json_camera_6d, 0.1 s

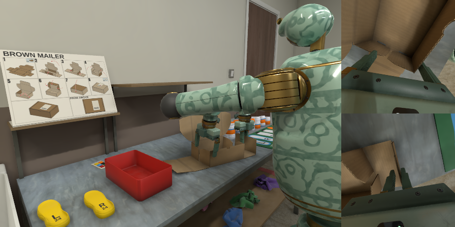R 423 161 1151, 3 98 17, 89 -10 44, 17. L 172 176 983, -7 95 31, 59 29 -75, 110. Base. Camera 422, -2 -99 -17
{"right": {"position": [0.423, 0.161, 1.151], "rotation": [-0.449, -0.138, 0.883, 0.893, -0.104, 0.437], "gripper": 0.017}, "left": {"position": [0.172, 0.176, 0.983], "rotation": [0.802, -0.129, 0.584, 0.593, 0.288, -0.752], "gripper": 0.110}, "base": [0.000, 0.000, 0.000]}

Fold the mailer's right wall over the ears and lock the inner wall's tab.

{"right": {"position": [0.428, 0.180, 1.157], "rotation": [-0.449, -0.137, 0.883, 0.893, -0.102, 0.439], "gripper": 0.016}, "left": {"position": [0.172, 0.183, 0.982], "rotation": [0.802, -0.126, 0.584, 0.595, 0.259, -0.761], "gripper": 0.110}, "base": [0.000, 0.000, 0.000]}
